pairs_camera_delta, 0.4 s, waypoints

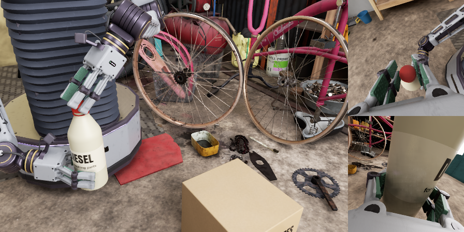R -220 146 767, 99 15 9, 1 49 -87, 79. L -231 -39 664, -56 83 -2, -59 -39 70, 38. Camera 803, 0 -87 -49

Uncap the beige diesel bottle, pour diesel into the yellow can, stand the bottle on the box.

R: position x=+0 y=+0 z=-1 rotation rx=-0.1 ry=-0.4 rz=-0.4 grip=-11 | L: position x=+0 y=-2 z=-1 rotation rx=+0.0 ry=+0.0 rz=+0.0 grip=-10
